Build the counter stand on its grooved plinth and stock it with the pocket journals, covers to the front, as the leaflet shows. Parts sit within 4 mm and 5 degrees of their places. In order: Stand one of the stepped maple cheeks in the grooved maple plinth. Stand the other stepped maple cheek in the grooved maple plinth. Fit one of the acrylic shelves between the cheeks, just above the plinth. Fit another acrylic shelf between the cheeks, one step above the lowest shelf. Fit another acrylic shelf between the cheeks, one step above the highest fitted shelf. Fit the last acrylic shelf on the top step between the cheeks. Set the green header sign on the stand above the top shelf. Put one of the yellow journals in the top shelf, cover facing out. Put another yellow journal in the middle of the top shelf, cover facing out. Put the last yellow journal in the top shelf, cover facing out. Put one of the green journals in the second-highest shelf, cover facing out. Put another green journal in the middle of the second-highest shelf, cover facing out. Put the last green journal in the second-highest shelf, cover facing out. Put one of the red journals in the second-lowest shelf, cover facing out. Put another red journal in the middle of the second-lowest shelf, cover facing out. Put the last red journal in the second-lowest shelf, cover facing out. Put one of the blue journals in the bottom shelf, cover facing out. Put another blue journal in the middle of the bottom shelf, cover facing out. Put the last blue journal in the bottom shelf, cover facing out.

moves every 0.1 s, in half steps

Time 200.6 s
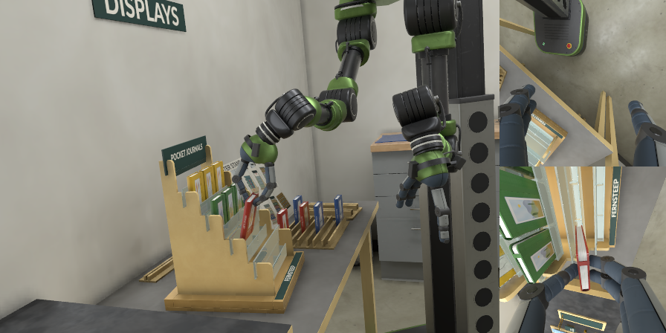C509 R490563517474596490594523474009t500488645i512514646m488514647e562517595 L580575485495597526519526405126t500575645i512426647m488426647e618555555

R477532511
R476542513
R482542508498498499500
R492532504
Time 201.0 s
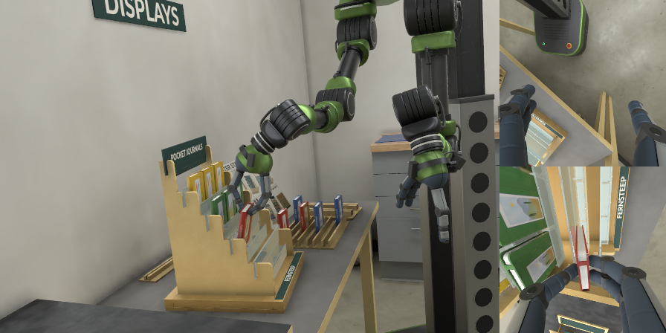C509 R487569518474596490594523475009t500488645i512514646m488514647e560516595 L580575485495597526519526405126t500575645i512426647m488426647e618555555

R500522500
R501510496
R501506496
R500508500497498501500
